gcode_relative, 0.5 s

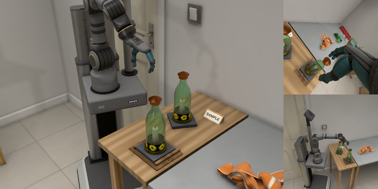R 455 90 331, -1 0 -100, 82 57 -1, 60, tips 12 3 104, 20 75 106, 5 76 105. Base. Camera 1392 -170 774, -84 23 -50, 28 96 -4

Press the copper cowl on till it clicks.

M2
